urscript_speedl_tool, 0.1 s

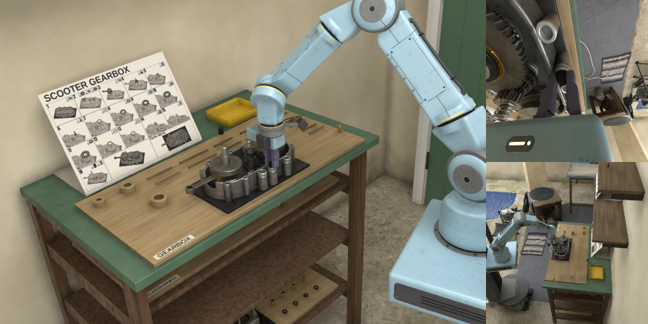R 23 762 1311, 0 100 0, 68 0 -74, 14. Camera 847, -4 50 87, 100 8 0

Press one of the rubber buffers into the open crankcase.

speedl(in_tool([0.000, 0.000, 0.000, 0.00, 0.00, 0.00]), a=5)
rq_move(224)
